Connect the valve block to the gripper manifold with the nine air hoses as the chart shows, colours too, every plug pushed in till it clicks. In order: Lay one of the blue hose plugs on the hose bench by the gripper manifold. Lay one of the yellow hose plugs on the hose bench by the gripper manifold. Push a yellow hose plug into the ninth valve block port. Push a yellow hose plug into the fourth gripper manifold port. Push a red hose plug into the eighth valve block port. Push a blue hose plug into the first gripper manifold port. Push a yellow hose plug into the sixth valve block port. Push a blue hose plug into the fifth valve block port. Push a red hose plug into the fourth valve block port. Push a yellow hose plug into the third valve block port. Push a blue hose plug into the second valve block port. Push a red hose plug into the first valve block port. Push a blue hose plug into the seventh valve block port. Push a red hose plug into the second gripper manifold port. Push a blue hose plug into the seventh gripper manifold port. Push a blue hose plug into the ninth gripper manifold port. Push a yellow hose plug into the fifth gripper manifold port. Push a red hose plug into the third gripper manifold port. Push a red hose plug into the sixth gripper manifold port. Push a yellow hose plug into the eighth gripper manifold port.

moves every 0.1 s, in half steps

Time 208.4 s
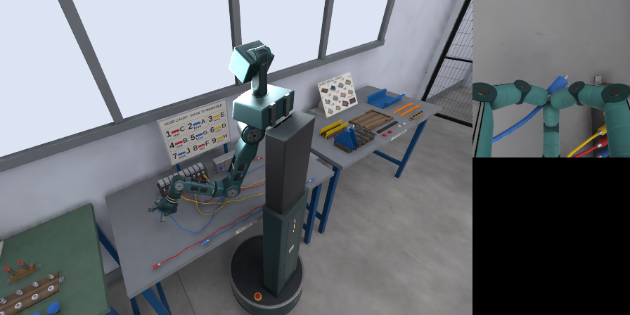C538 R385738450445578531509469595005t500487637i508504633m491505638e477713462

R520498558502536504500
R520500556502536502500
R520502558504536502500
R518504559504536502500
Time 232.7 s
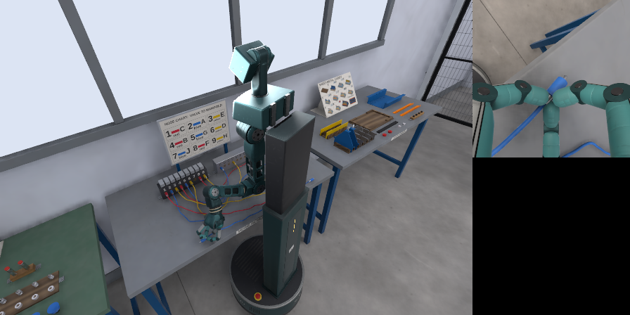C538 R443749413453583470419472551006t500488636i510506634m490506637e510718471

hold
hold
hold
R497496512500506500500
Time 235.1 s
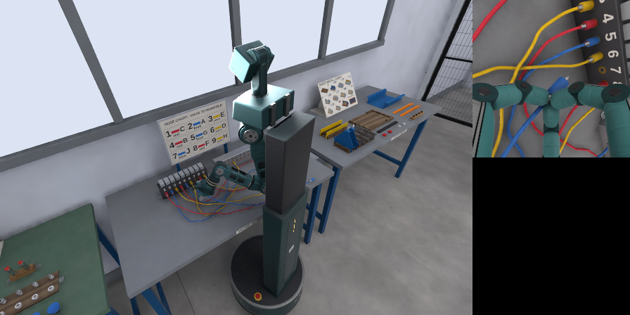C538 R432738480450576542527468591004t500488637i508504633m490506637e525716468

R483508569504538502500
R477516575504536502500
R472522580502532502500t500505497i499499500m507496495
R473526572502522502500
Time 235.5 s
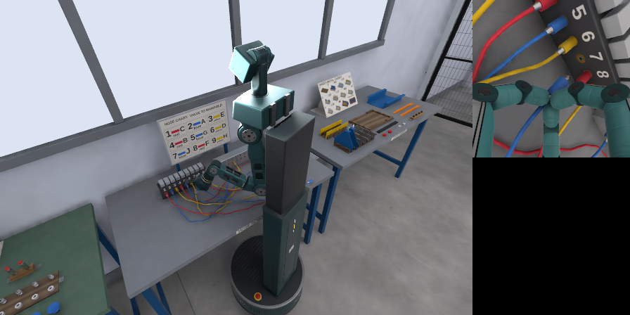C538 R426742499463574556553467578004t500488637i507504633m491505637e518718467

R474526558502514502500
R479522539t500506497i499499500m508496495
R486516523
R493508512t500505497m507496495
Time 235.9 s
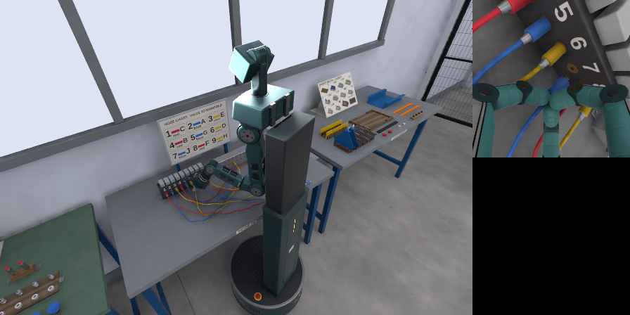C538 R423746507465574558556467576003t500489637i506504633m491505638e513718467

Rm506496495
hold
hold
R498502502498500498500
R496502504
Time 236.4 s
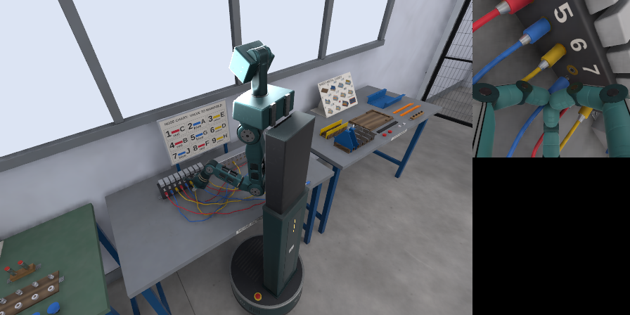C538 R422747507466574558556467576003t500489637i506504633m491505638e512718468

R495500508496500498500
R495500510496500498500
R493500510496500498500
R491500511
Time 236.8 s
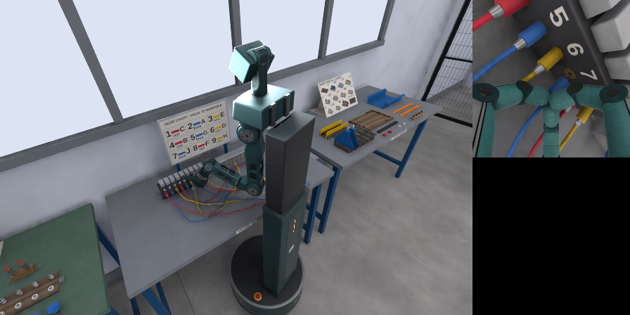C538 R421746509467576556555468577003t500489637i506504633m491505638e509718468

R491502513498500498500m507496495
R491502511
R493500510
Rt500506497m508496495
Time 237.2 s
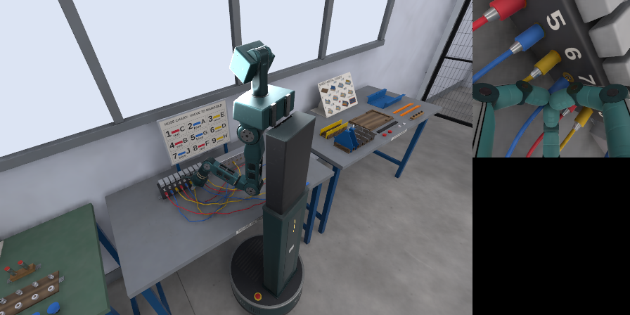C538 R420747510468577555555468577003t500489637i506504633m491505638e507718469

Rt500506496i499499499m508495494
hold
R495500510t500508495i497498498m510494492
R491500513t500512491i491495493m516491486
R489500519t500517487i486492487m522487479
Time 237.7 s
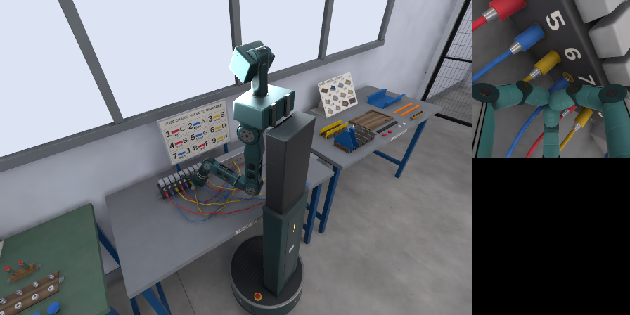C538 R420747510468577555555468577002t500489637i505503632m490506637e506718469

R486500523
R484500525
R482498529
R480498533
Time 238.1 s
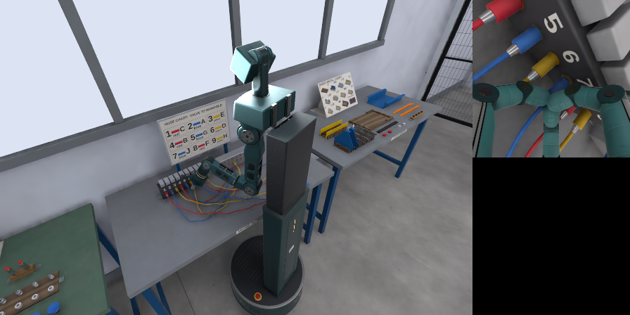C538 R420747511468578554554468578001t500489637i504502632m490506637e504718470

R480498533
hold
hold
R489500515
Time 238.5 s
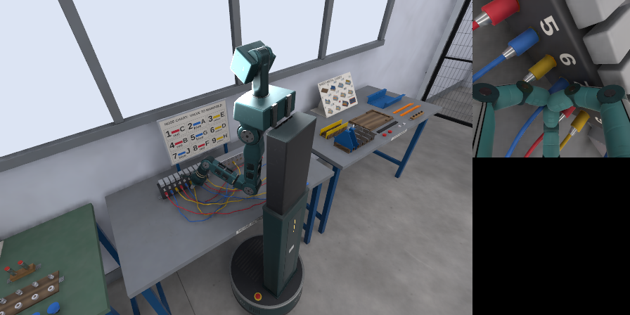C538 R419747512468578554554468578001t500489637i504502632m490506637e504718470

R496500506i488493489
R500500500t500511491i493496493m516491485
R502500496t500501496i504502500m504498494
R505500490t500493500i511506504m494503499
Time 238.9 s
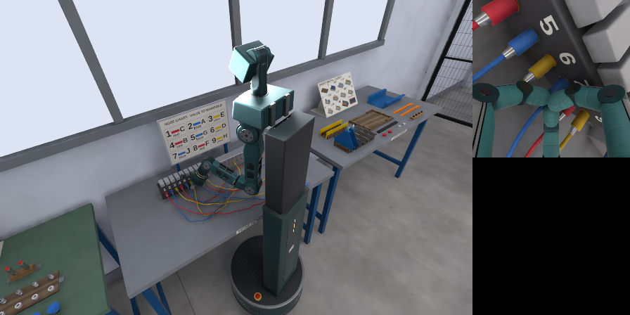C538 R419746512468577555555468577002t500489636i505503632m491505637e506718470

R509500487t500492500i511507504m493504499
R511494483t500491501m492505500
R513484483t500493501m493504501
R523464488500504500500t500497501m494503501
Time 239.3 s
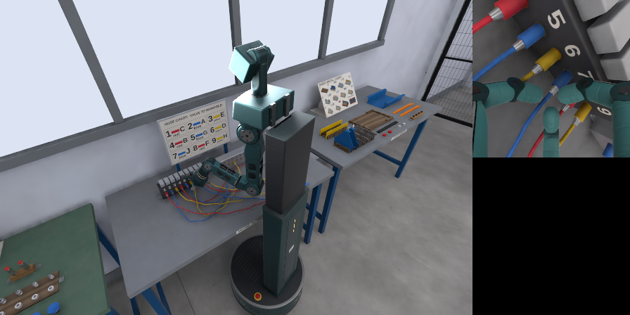C538 R422745508467577555555468577022t500480636i515509636m483510636e508718469

R536448497498512500500t500501501m499500501
R557456518496522498500t500502500m502499501
R571472539494528498500m502499500
R577480550494532498500m502499500
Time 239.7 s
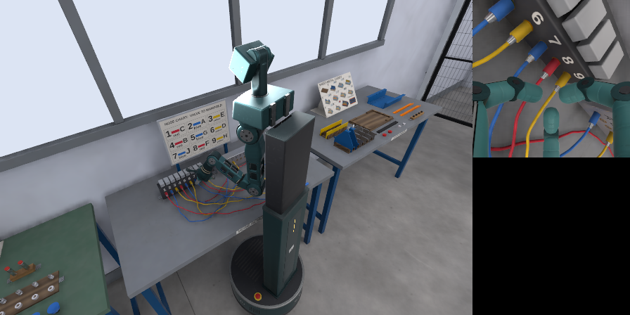C538 R433736512476579557565470570022t500480637i516509636m483510637e511718467

R579482552494534496500t500501500
R579484550494534496500
R577486550494534498500
R569486545494530500500
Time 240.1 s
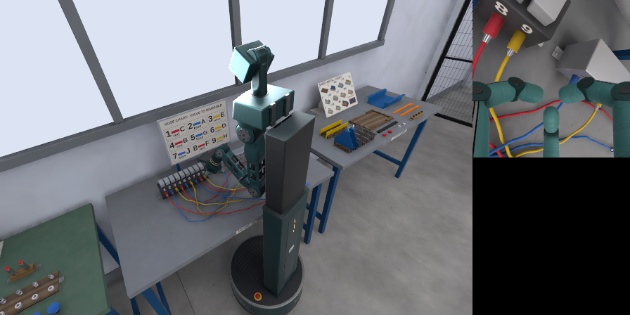C538 R451732522491582557580472553021t500481637i516509636m484509637e512718465

R559488538496526498500
R546490531496520498500
R532492524498516500500
R517496513
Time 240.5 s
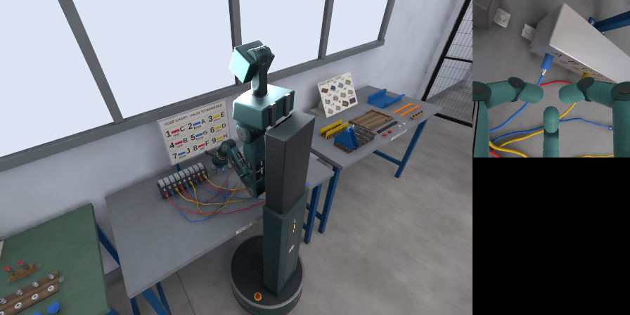C538 R462730529500584555587473541021t500481637i516509636m484509637e510718465

hold
R500500500500500498500
R500500500
R500500500
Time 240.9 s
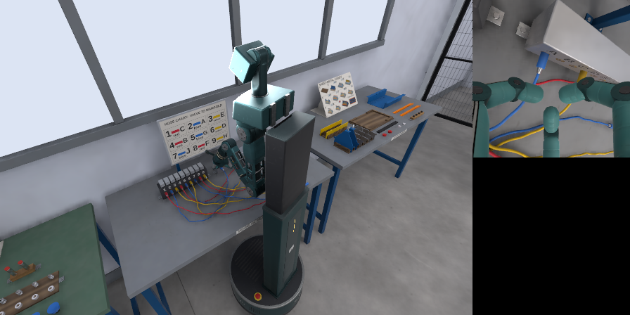C538 R462730530501584555588473540021t500481637i516509636m484509637e510718465

B499500501
B493500507
B482500520
R502498496 B470499535
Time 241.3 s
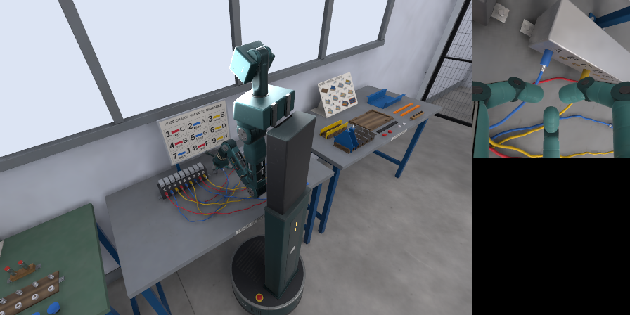C538 R462730527500584554586472542021t500481637i516509636m484509637e512718463

B458498547
B449497556
R504498496 B442497563
B438496568
